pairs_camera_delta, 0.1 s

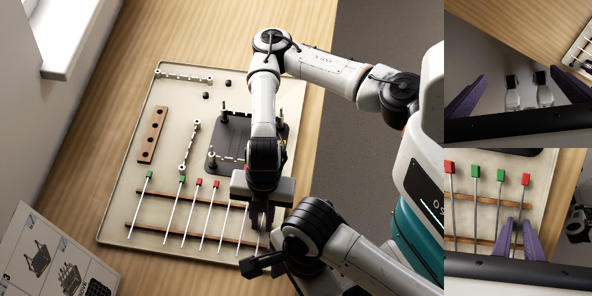R 88 166 1422, 4 60 80, 98 14 -15, 20. L 125 256 1047, 4 60 80, -44 -71 55, 128. Camera 1260, -4 -60 -80

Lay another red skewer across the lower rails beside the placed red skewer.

R: position x=+0 y=+0 z=+0 grip=-20 | L: rotation rx=+0.0 ry=+0.0 rz=-0.1
